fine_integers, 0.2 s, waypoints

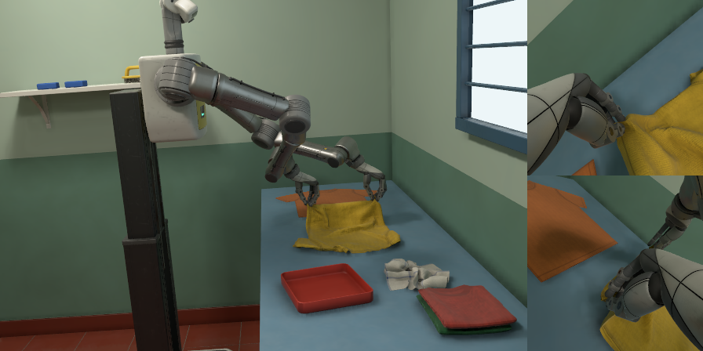R 490 214 907, 0 10 -100, 95 32 3, 0, tips 18 47 132, 26 61 136, 7 59 134, -12 55 131. L 763 213 907, 0 0 -100, -100 10 0, 0, tips 18 -45 133, 25 -60 135, 6 -60 135, -11 -55 131. Base. Camera 336 -1795 1482, -1 98 -22, 100 -1 -7
48982,21357,90745,-17987,-24972,-1198,0,1818,4730,13217,2563,6075,13560,668,5934,13399,-1183,5531,13139,76325,21304,90674,21069,-23259,17,0,1769,-4454,13260,2511,-5969,13543,586,-6005,13452,-1146,-5482,13130,0,0,0

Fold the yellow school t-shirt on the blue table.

49088,23836,88398,-17699,-25040,-1562,35,1812,5745,12818,2348,5026,13160,655,5814,13368,-1184,5522,13136,76437,23873,88332,21099,-23265,26,32,1870,-5714,12772,2314,-4963,13149,578,-5645,13282,-1147,-5476,13131,-1,-2,2
